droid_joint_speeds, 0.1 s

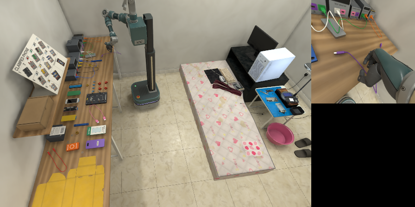R joints 89 49 -132 137 -144 95 -14, 369 -203 37, 14 8 -99, 47 -88 -1, 9, tips 17 30 106, 18 64 108, 7 44 74, -10 40 66, -22 39 60. Torso joints 702. Base. Camera 262 1647 1305, -15 -58 -80, -97 26 -1

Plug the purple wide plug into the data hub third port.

[-0.21, 0.70, 0.36, -0.24, -0.86, -1.09, -1.61, 0.90, 0.000, 0.000, 0.000, 0.000, 0.000, 0.000, 0.000, 0.000, 0.000, 0.000, 0.000, 0.000, 0.000, 0.000, 0.000, 0.011, 0.000, 0.000, 0.00]
